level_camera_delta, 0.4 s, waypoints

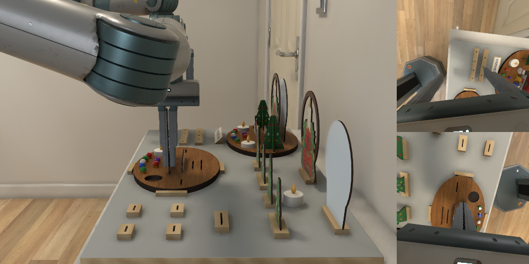R -65 287 901, 0 100 -1, -100 0 2, 2. L -97 208 1227, 0 100 0, 97 0 24, 128. Camera 343, 0 24 97, 100 2 0

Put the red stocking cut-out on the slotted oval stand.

R500508501501500500498 L500499500499500499500
